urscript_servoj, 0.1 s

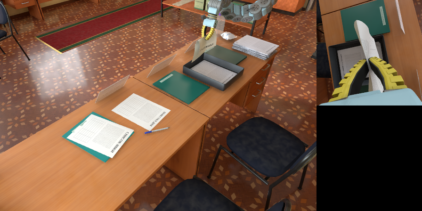R joints -1 15 30 25 65 -39 7, 721 -157 997, 39 2 -92, 5 -100 0, 0. Torso joints 224. Base. Camera 2056 629 1712, -56 -51 -65, -67 74 -1
servoj([-0.0093, 0.2630, 0.5262, 0.4303, 1.1327, -0.6740, 0.1186])
rq_move(254)
set_torso([0.224])
set_base([0.000, 0.000, 0.0000])

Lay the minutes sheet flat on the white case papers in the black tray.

servoj([-0.0098, 0.2550, 0.5248, 0.4315, 1.1277, -0.6670, 0.1219])
